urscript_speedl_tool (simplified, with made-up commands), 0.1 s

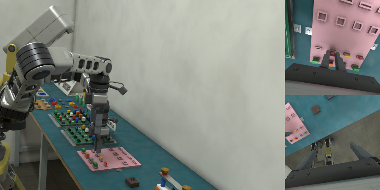R -117 412 1172, 0 100 0, 26 0 -97, 110. L -130 652 1511, 0 100 0, 48 0 -88, 18. Base. Camera 695, 3 24 97, 99 -12 0

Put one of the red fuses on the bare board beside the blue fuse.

right: speedl(in_tool([0.000, 0.000, 0.000, 0.00, 0.00, 0.00]), a=5)
right: rq_move(0)
left: speedl(in_tool([0.001, -0.152, -0.076, 0.00, 0.00, 0.00]), a=5)
left: rq_move(255)
set_base([0.000, 0.000, 0.00])
